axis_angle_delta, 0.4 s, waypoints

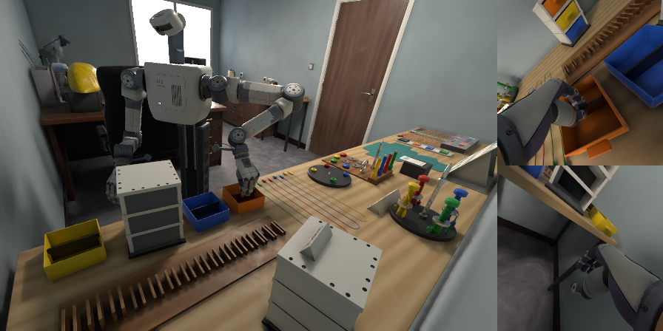R 462 -48 726, 28 14 -95, 84 44 32, 30, tips 15 24 125, 20 69 125, 4 69 125, -12 70 122, -28 72 109. L 382 441 824, 4 2 -100, -73 -69 -4, 0, tips 15 -40 124, 23 -54 125, 7 -54 125, -10 -43 56, -22 -41 51. Base. Camera 1115 583 1314, -88 -16 -44, -22 97 8

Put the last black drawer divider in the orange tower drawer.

right position: 2.4 0.5 3.1; rotation: 0.01 0.00 1.00 2.4; gripper: 3.0; thumb: 0.0 0.0 0.0; index: 0.0 0.0 0.0; middle: 0.0 0.0 0.0; ring: 0.0 0.0 0.0; little: 0.0 0.0 0.0
left position: 0.0 0.0 0.0; thumb: 0.0 0.1 0.0; index: 0.0 -0.1 0.0; middle: 0.0 -0.1 0.0; ring: 0.0 0.0 0.0; little: 0.1 0.0 0.1
